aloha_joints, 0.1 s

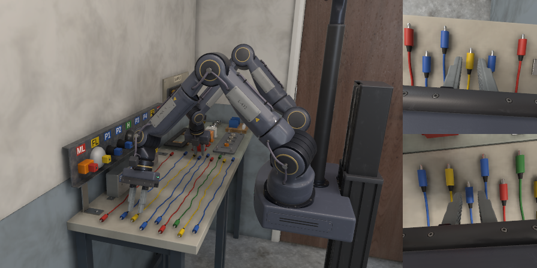R joints -5 43 -5 101 -55 53 132, 476 -284 38, 0 -41 -91, -100 0 0, 24. L joints -17 50 -27 91 -34 46 112, 521 300 38, 1 41 -91, 100 -2 0, 24. Torso joints 515. Base. Camera 81 1189 571, 24 -93 -28, -96 -26 3
[-0.298, 0.879, -0.474, 1.583, -0.586, 0.804, 1.962, 0.22, -0.085, 0.755, -0.093, 1.761, -0.954, 0.916, 2.309, 0.22, 0.515, 0.000, 0.000, 0.000]

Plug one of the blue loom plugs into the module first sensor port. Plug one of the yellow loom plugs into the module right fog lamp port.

[-0.281, 0.915, -0.478, 1.581, -0.591, 0.764, 1.968, 0.22, -0.077, 0.792, -0.111, 1.761, -0.976, 0.875, 2.332, 0.22, 0.515, 0.000, 0.000, 0.000]
